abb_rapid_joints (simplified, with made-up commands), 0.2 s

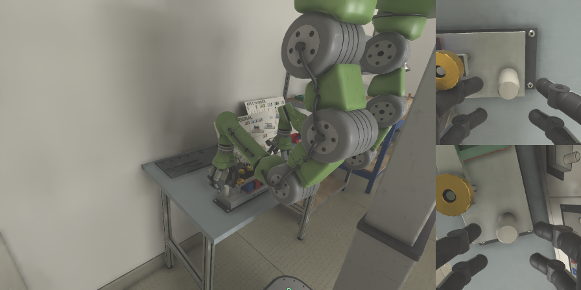R joints -5 -17 16 114 120 148 139, 359 -172 71, 0 0 -100, 97 -23 0, 52, tips 18 -34 147, 18 33 147, -18 30 147, -18 -31 146. L joints -8 -27 41 94 127 138 43, 380 155 70, 0 0 -100, 5 100 0, 52, tips 19 35 147, 18 -33 147, -18 -30 147, -18 30 147. Torso joints 782. Base. Camera -143 639 551, 70 -59 -40, -63 -77 4
T_ROB_R: MoveAbsJ [-5.2,-16.8,15.5,113.9,119.9,147.9,138.5], v10, fine, tool0;
T_ROB_R: g_MoveTo 51.8;
T_ROB_R: Set_thumb [18.1,-34.5,146.7];
T_ROB_R: Set_index [18.4,33.3,147.0];
T_ROB_R: Set_middle [-18.4,30.4,146.6];
T_ROB_R: Set_ring [-18.4,-30.9,146.4];
T_ROB_L: MoveAbsJ [-8.1,-26.6,40.8,93.6,127.4,138.1,42.7], v10, fine, tool0;
T_ROB_L: g_MoveTo 51.7;
T_ROB_L: Set_thumb [18.7,34.5,146.5];
T_ROB_L: Set_index [18.4,-33.2,146.5];
T_ROB_L: Set_middle [-18.4,-30.2,146.7];
T_ROB_L: Set_ring [-18.4,30.4,146.6];
Set_torso [781.7];
Set_base [0.0,0.0,0.0];

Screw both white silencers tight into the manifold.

T_ROB_R: g_MoveTo 50.5;
T_ROB_R: Set_thumb [18.8,-33.4,146.4];
T_ROB_R: Set_index [18.4,33.1,146.7];
T_ROB_R: Set_middle [-18.4,32.4,146.4];
T_ROB_R: Set_ring [-18.4,-32.7,146.3];
T_ROB_L: MoveAbsJ [-8.2,-26.6,40.9,93.6,127.3,138.2,42.6], v10, fine, tool0;
T_ROB_L: g_MoveTo 50.5;
T_ROB_L: Set_thumb [18.9,33.1,146.1];
T_ROB_L: Set_index [18.4,-33.7,146.4];
T_ROB_L: Set_middle [-18.4,-32.3,146.7];
T_ROB_L: Set_ring [-18.4,32.4,146.6];
Set_base [0.1,0.0,0.0];
